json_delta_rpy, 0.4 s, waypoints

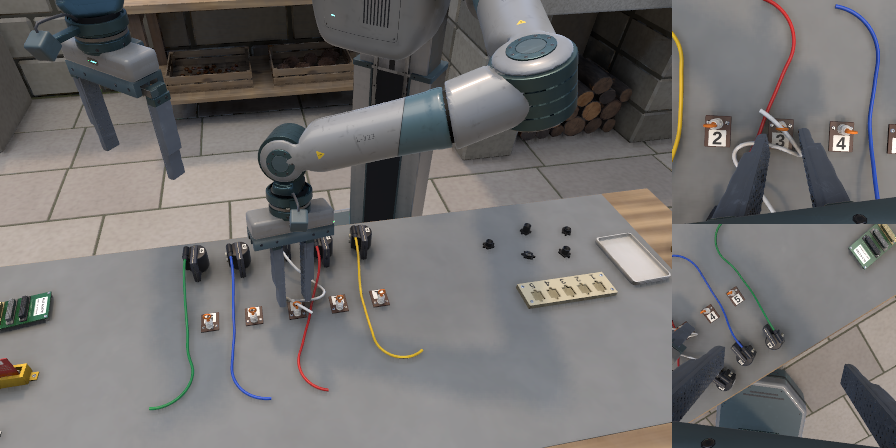R 721 -40 1093, 0 0 -100, 0 -100 0, 128. L 670 185 857, 18 10 -98, 80 -60 8, 33. Camera 1080 513 1498, -63 -38 -68, -52 85 1

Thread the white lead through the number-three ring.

{"right": {"position": {"x": 0.1, "y": -0.1, "z": 0.0}, "rotation": {"roll": 0.0, "pitch": -0.1, "yaw": 0.0}}, "left": {"position": {"x": 1.8, "y": 3.1, "z": -0.4}, "rotation": {"roll": -0.6, "pitch": 1.5, "yaw": 0.8}, "grip": 0.28}}
